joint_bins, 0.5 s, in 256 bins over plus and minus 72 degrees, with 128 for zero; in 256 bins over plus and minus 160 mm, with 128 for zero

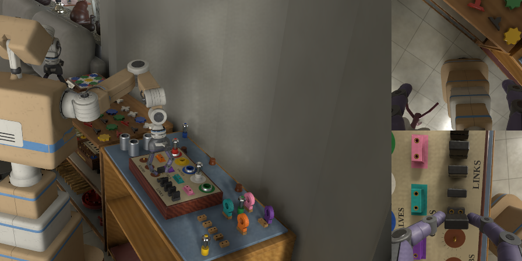R joints 106 17 88 134 69 4 -15, 101 -559 123, -15 -13 -98, -67 74 0, 29, tips 0 -24 145, 0 22 146. L joints 132 -2 -113 80 -73 42 -99, 404 69 255, 0 0 -100, 0 -100 0, 126, tips 0 75 146, 0 -74 147. Torso joints 396. Base. Camera -1322 -980 1079, 87 18 -46, 23 -97 6

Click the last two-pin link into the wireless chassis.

129 128 127 128 128 130 128 58 128 128 128 128 128 128 128 128 128 128 128 128 128 255 128 128 128 128 128 128 128 128 128 128
